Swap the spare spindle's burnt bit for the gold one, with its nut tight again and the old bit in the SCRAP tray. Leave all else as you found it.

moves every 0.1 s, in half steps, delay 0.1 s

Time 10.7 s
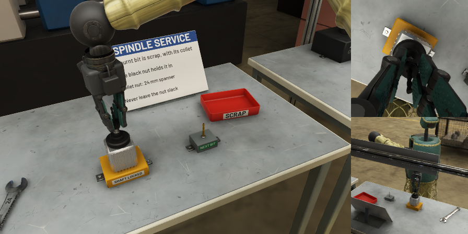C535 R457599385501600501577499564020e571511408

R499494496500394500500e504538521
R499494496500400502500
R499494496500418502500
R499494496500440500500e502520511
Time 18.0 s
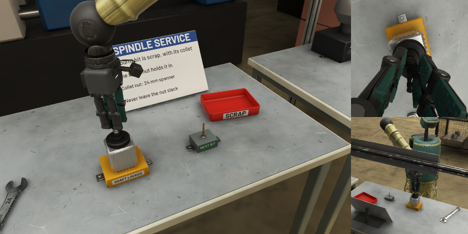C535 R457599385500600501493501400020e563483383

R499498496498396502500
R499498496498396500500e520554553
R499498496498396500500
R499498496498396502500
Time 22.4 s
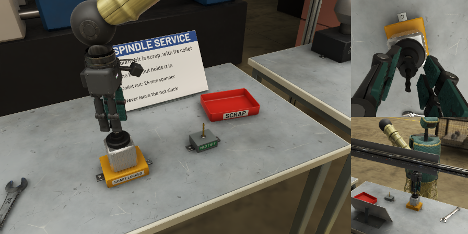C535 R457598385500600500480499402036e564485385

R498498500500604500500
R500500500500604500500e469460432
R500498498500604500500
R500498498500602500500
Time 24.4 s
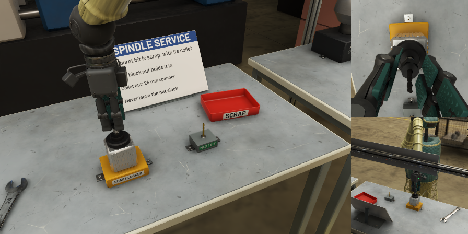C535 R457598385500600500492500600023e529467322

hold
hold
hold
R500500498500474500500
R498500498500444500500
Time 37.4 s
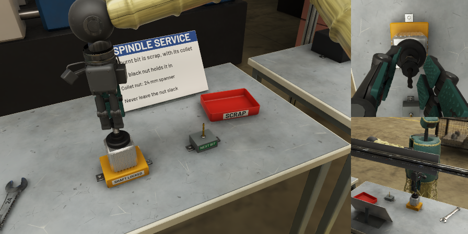C535 R457597385500600501491499600036e572522414

R500500500500532500500
R500500498498560500500
R498498498500582500500e500476490
R498500498500596500500
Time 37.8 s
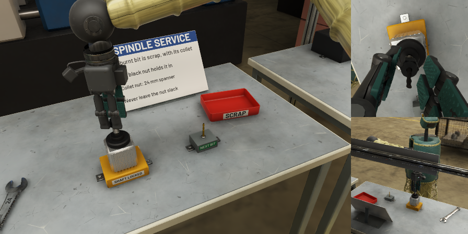C535 R457597385500600500515500599036e572521414

R500500500500604500500e497468483
R500500498500604500500
R500498498500604500500e496464479
R500498498498604500500
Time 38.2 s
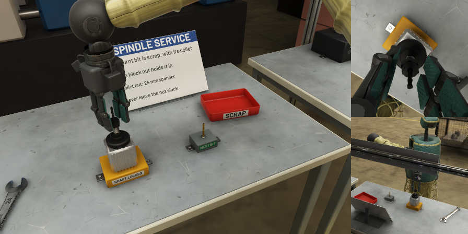C535 R457597385500600500578500562036e572514410

R500500500498604500500e495464476
R498500500500604498500
R498500498500604498500e492460470
R500498498500604500500
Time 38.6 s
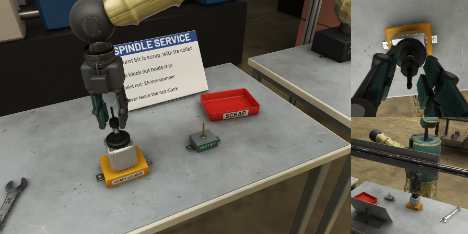C535 R457597385501600500598499479036e570504403

R500498500500604500500e494458468
R500498500500604500500
R500500498500604500500
R500500498500602498500e487456456
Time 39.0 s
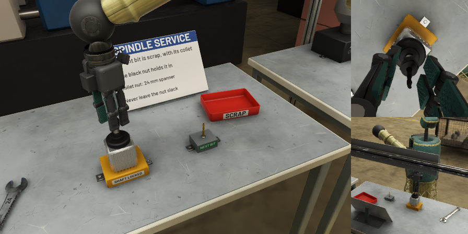C535 R457597385500600500562500422036e569496397

R500498498498602498500
R498500500498602500500
R498498500500604500500e479452445
R500498498500604498500
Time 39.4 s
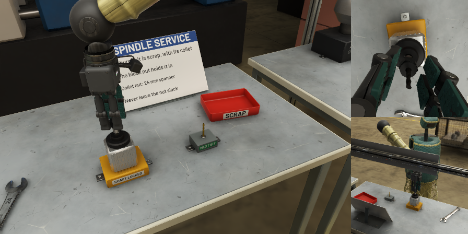C535 R457597385500600499490499401036e565486387

R500500500500604498500e472454437
R500500500500604500500
R500500500500602500500
R500500498500602500500e463464425
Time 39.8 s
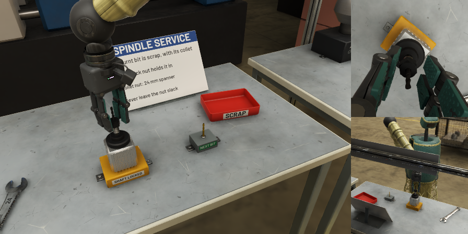C535 R457597385500600499422499437036e559476373

R498500498500604498500
R500500500500604498500e459472422
R500500500500604500500
R500500500500604500500
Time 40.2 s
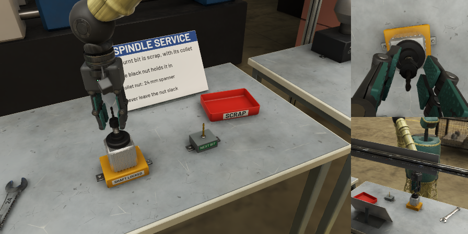C535 R457597385500600500401500510036e550469356

R500500500500602500500e451484420
R500500500500602498500
R500500500500602498500e451494420
R500500500500598500500
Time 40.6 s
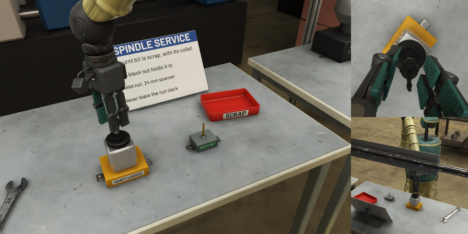C535 R457597385500600500437500577036e540466338

R500500500500576500500
R500498500500548500500
R500498500500522500500
hold
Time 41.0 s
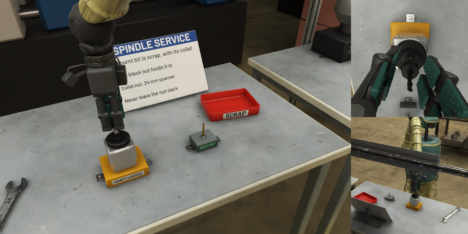C535 R457597385500600500489500599036e532466326

hold
R500500500500498500464
hold
hold
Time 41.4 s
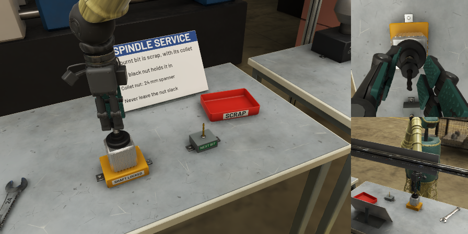C535 R457597385500600500492500600035e531466325

R500500498
hold
hold
R500500498500474500500
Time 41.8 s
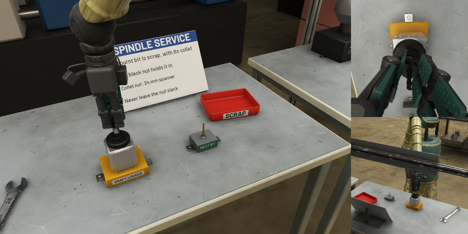C535 R457597385500600500491500600020e531466325

R498500498500446500500e528496543
R500500498500422500500
R500500498500404500500e551500578
R498500498500398500500
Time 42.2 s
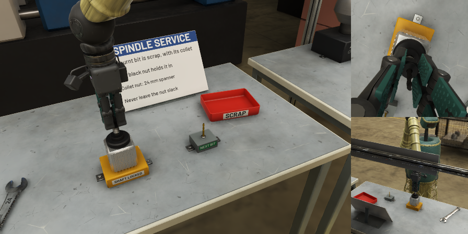C535 R457597385501600501441500581020e539466337

R498498498500396502500
R498498498500396502500e553516589
R498498498498396502500
R498498498498394502500
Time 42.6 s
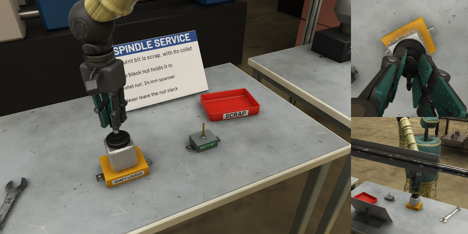C535 R457597385500600501403500526020e547467350

R499498496500396502500e548530585
R499498496498396502500
R499498496498396502500
R499496496498396502500e539544578
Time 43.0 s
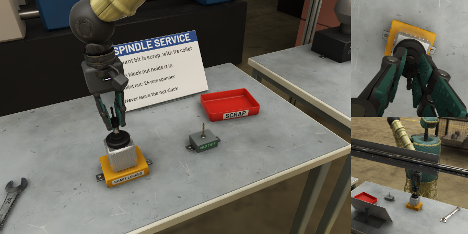C535 R457597385500600501414500450020e556473368

R499496496498396500500
R499496496498396502500e532550572
R499496496498396502500
R499496496498398502500e526552563
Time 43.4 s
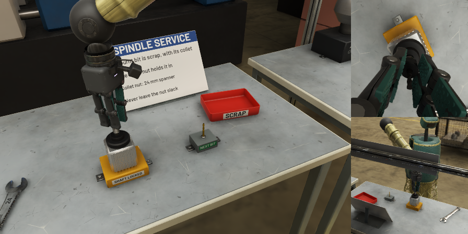C535 R457597385500600500474500403020e563483383

R499496496500396502500
R499496496500396502500e522554554
R499496496498396500500
R499494496498396500500
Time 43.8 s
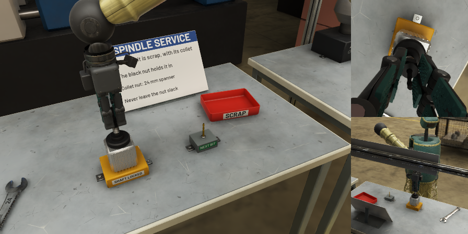C535 R457597385500600500549500413020e568493394

R499494496500398502500e514548542
R499494496500396502500
R500500498498396500500
R500502500500396500500e506546532
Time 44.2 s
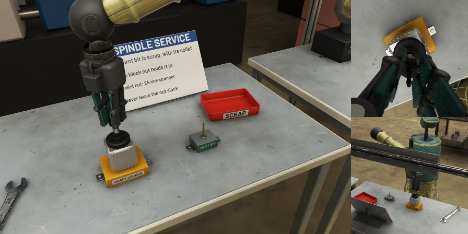C535 R457596385500600500596500474020e571503403

R498500500500398500500
R500500500500398500500
R500500500500396500500e505540524
R500500498500396500500
